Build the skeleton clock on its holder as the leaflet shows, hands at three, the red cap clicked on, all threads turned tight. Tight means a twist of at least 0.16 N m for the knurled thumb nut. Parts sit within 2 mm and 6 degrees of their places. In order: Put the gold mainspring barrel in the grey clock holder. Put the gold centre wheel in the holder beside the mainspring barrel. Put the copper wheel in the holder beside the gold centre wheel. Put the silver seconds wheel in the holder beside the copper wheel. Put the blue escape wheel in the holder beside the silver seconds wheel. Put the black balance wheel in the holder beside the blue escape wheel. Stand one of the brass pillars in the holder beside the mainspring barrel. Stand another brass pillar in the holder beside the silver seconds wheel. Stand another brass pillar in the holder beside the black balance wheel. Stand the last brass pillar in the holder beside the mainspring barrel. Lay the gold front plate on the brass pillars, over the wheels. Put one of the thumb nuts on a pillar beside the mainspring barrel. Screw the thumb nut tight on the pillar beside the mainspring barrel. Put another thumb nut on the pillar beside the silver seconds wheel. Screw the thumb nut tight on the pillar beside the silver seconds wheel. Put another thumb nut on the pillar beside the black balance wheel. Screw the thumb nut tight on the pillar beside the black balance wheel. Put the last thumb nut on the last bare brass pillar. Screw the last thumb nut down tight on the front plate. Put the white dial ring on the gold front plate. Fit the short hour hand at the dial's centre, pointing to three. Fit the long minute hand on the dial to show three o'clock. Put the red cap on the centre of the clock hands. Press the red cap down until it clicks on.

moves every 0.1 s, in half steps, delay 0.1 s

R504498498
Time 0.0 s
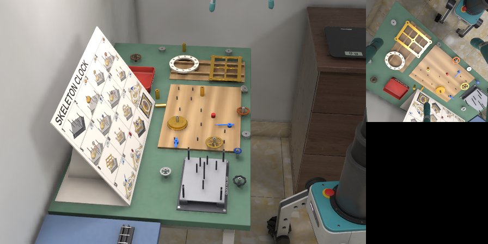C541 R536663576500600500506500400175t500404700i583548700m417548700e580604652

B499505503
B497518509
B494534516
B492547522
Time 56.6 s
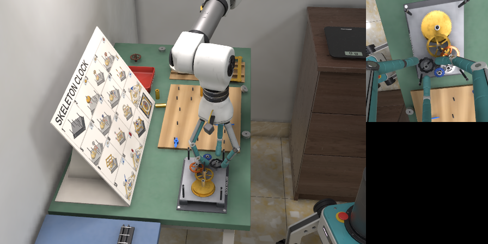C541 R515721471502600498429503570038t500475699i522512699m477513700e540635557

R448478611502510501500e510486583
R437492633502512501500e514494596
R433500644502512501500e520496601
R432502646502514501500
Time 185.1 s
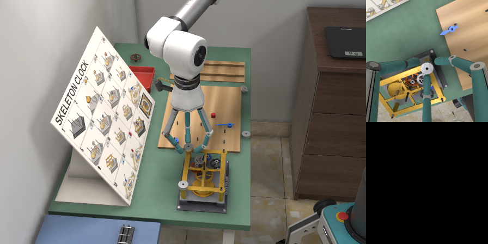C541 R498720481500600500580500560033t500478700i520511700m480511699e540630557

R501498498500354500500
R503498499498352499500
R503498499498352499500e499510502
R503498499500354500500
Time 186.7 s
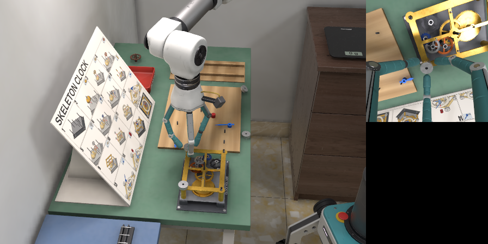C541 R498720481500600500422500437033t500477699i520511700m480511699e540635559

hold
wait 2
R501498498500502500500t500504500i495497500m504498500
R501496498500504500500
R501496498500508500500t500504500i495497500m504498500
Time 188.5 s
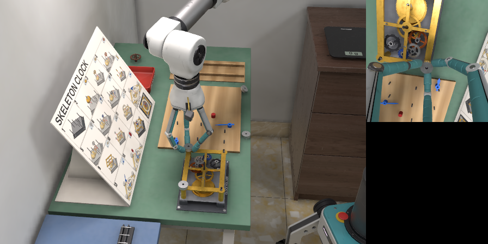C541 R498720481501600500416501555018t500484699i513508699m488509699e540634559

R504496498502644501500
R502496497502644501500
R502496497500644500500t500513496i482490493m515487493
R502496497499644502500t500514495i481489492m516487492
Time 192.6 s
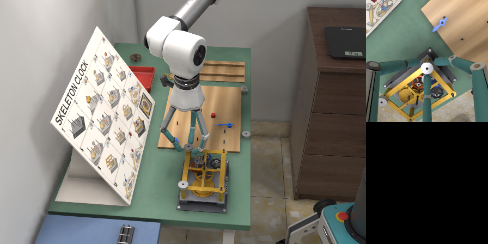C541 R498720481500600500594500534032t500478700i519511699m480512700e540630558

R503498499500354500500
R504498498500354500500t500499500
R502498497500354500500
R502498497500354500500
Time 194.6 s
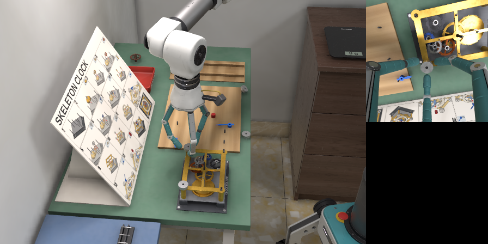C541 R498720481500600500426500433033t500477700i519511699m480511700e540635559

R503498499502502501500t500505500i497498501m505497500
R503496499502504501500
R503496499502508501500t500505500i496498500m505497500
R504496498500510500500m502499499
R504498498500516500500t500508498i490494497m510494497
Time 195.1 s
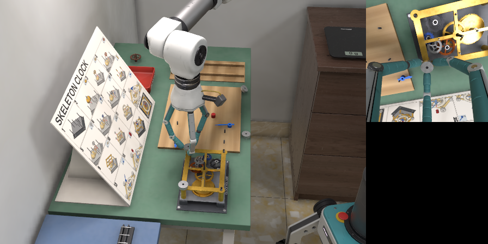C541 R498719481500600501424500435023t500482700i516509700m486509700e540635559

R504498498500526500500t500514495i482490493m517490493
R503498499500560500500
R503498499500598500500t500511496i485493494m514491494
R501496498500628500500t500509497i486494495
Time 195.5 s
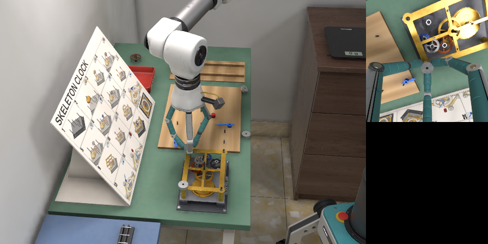C541 R498720481500600500413500451019t500485699i514507699m487509699e540635559

R501496498500640500500
R501496498500644500500t500510497i485494495m514490494
R503498499500644500500e502492501
R503498499500644500500
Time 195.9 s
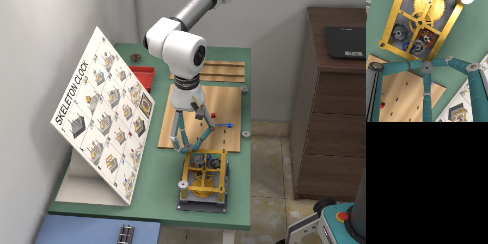C541 R498720481501600500404501526019t500484699i514507699m487508699e540635558

R503498499500644500500
R503498499500644500500
R503498499502646501500
R503498499502646501500
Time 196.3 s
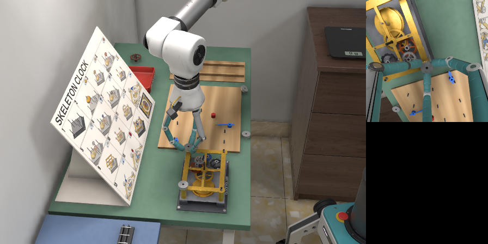C541 R498720481501600499452501588019t500484699i514508699m487508699e540633559

R503498499502646501500i484495495m514490494
R503496499500644500500
R503496499500644500500e501488498
R503498499500644500500
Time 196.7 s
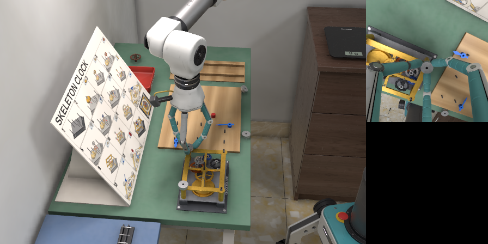C541 R498720481500600500532500595019t500484699i514508699m487508699e540632558

R503498499502644501500
R503498499502646501500
R503498499502646501500
R503498499500646500500
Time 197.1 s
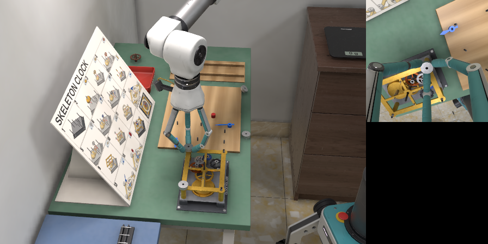C541 R498720481500600500591500542019t500484699i513508699m486507699e540630558

R503498499499644502500
R503498499500644500500t500511497m517490494e501486494
R501498498502644501500i484494494m517490493
R501498498502644501500t500511496i484493494m518490493
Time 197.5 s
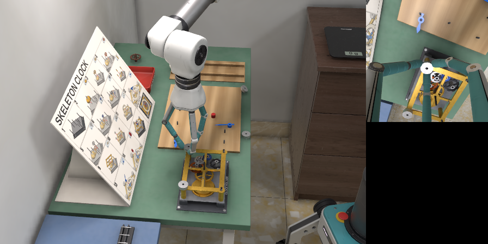C541 R498720481500600500593500463019t500484699i513508699m486508699e540628558

R501498498500646500500
R503498499500646500500m517489493
R504498498500646500500
R502498497502644501500t500511496i482492493m519488492
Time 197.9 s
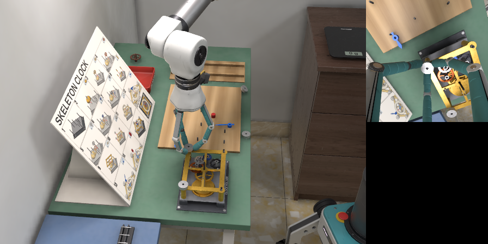C541 R498720481500600500537500407019t500485698i514509699m487508699e541625557

R501498498502636501500t500512496i481492493
R501498498500600500500m520488492
Rt500513496
hold
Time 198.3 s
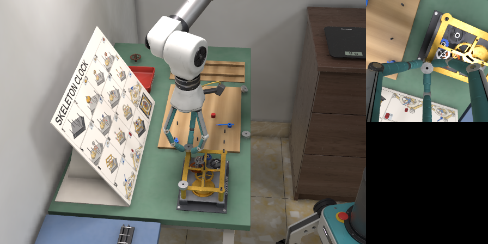C541 R498720481500600501469501405019t500485698i514508699m487508699e541623555

Rt500511497i483494494m517489493
hold
hold
R501496498500494500500t500505498i491497497m509495497
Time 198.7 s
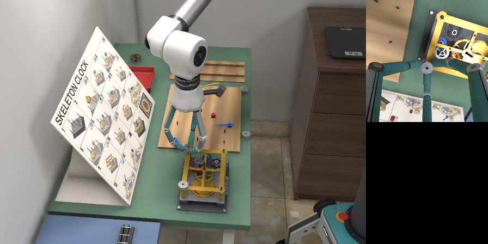C541 R498720481500600500464500407019t500484699i514508699m487508699e541623555

R501496498500484500500t500500499i500500501m501500500
R501496498500448500500t500499500i501500500m499501500
R503498499500412500500t500499500i501501500m499501500
R503498499500382500500t500499500i501501499m498502500
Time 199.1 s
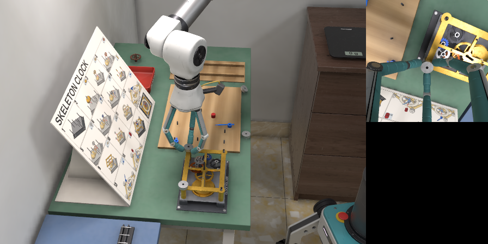C541 R498720481500600500479500402023t500482699i515509700m485508699e541624556

R504498498500372500500t500498500i502501500m498502500e500510504
R504498498500368500500i503501500m497502500
R504498498499366502500m498501500
R502498497500366500500t500498500i502501500m498501500
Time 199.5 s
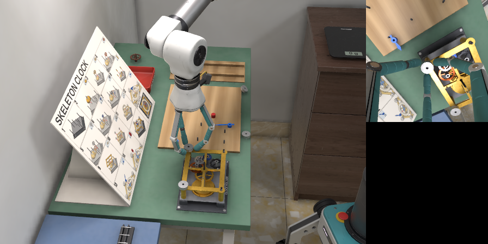C541 R498720481500600500548500412028t500480699i518510699m482511699e541625556

R501498498500366500500t500498501m498501500
R503498499500366500500t500498501
R503498499500366500500i501500500m499500500
R503496499500366500500t500499500
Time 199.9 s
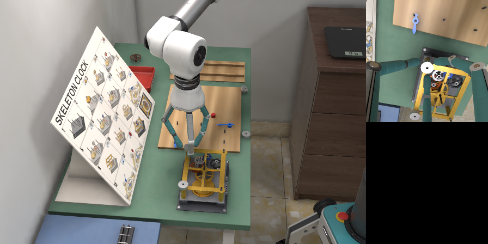C541 R498720481500600500595500469032t500478700i519511699m480512699e540628557

R503498499500366500500
R501498498500366500500
R501498498500366500500
R501496498499366502500e499508502
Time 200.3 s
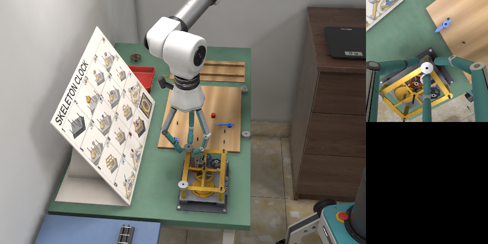C541 R498720481501600500591500542033t500477699i520511699m480511699e540630558

R503498499500366500500
R504498498500366500500
R504498498500366500500
R504498498500366500500
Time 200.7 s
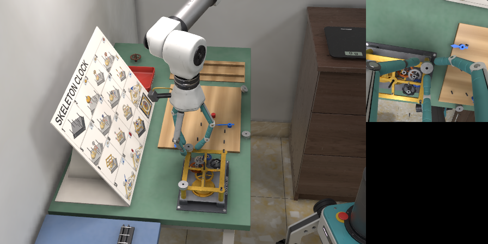C541 R498720481500600500537500593033t500477699i520511699m480511699e540631558

R503498499500374500500
R501496498500408500500
hold
hold
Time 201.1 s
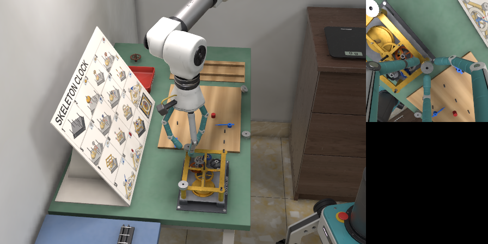C541 R498720481500600500474500596033t500477699i520511699m480511699e540633558

R503498499
hold
R503498499500500500500
hold
Rt500505500i496498500m504498500
R503498499500504500500
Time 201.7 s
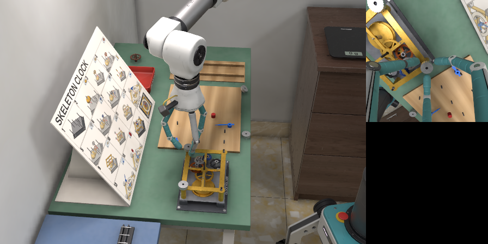C541 R498720481500600500470500595033t500477699i520511699m480511699e540633558

R503498499500506500500t500505500i496498500m504498500
R504498500500510500500t500501500i499500500m501499500
R504498500500514500500t500508498i490494497m510494497
R503498499500518500500t500517494i479488492m521488492
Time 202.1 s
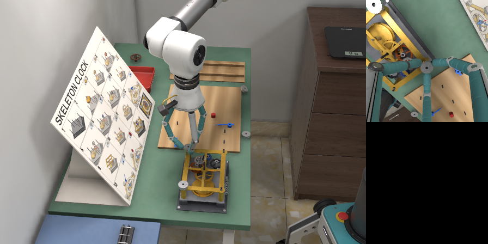C541 R498720481501600500473500596023t500482700i516509699m484509699e540633558

R503498499500542500500t500517494m520488492
R503498499500580500500t500515495i482490493m516490493e499494494
R503498499502616501500t500512496i485491494m513490494
R503498499502636501500m512490495
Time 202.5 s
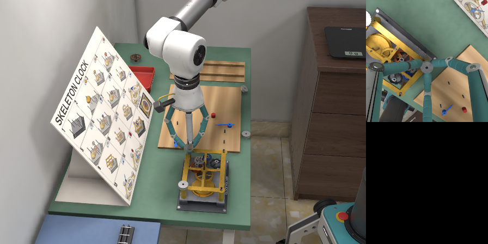C541 R498720481501600500501500600018t500484699i514508699m488508699e540633559

R501498498502644501500t500511496i486492494m511491495
R503498499500646500500
R501498498500646500500i487493495m511491495
R503498499500646500500t500512496i485492494m513490494e500488496
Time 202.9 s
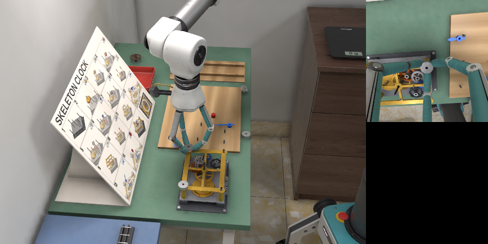C541 R498720481500600500572500569019t500484699i514508699m487508699e540631558

R503498499502646501500t500513496i484491494m514489494
R503498499502646501500t500514496m515488494
R503498499502646501500i484490493
R503498499500646500500
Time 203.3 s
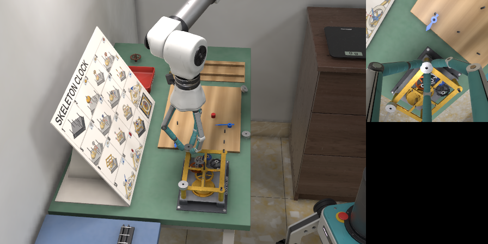C541 R498720481500600500600500494019t500484699i513508699m487508699e540629558

R503498499500646500500
R503498499500648500500t500515495i483488493m517487492
R503498499502648501500t500513496i486490494m515489494
R503498499502646501500t500514495i483489493m517487492
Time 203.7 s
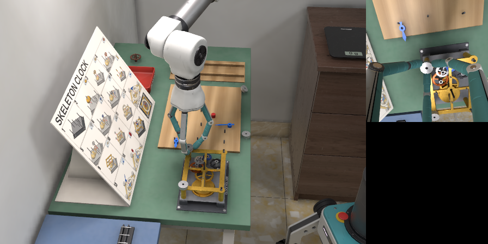C541 R498720481500600499564500423018t500484699i513508699m487508699e540627557

R502498501502646501500t500516494i481487491m519486491e501484487
R502498501500646500500t500518494i479486491m521485490
R502498501500622500500t500518494i478485490m522484490
R503498499500578500500t500519493i477484489m522483489
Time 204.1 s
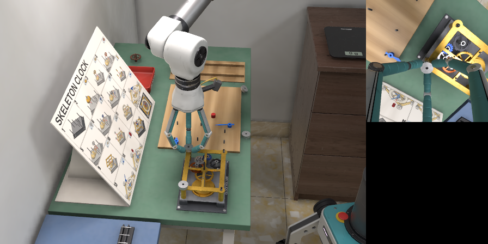C541 R498720481500600500487500401018t500485698i513508699m487508699e541624556

hold
R503498499500512500500
hold
hold
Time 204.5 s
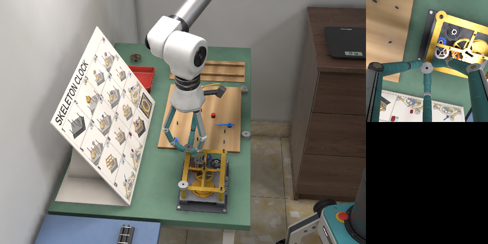C541 R498720481500600500463500407018t500485698i513508699m487508698e541623555

R503496499500494500500t500514495i482488492m517487492
R503496499500482500500t500505499i494496498m506495498
R503496499500442500500t500499500i501500500m499500500
R503496499500402500500t500499500i501500500m499501500
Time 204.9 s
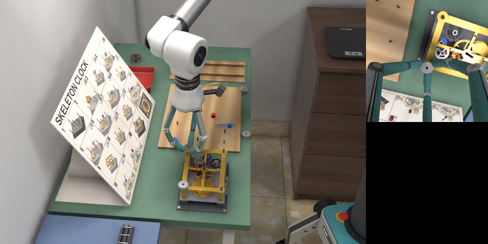C541 R498720481500600500468500405019t500484699i514509699m487508699e541623556

R503498499500370500500t500498500i501500500m499501500
R503498499500358500500t500498500i502500500m499501500
R502498497500352500500t500497500i502501500m498502500
R502498497500352500500t500498500
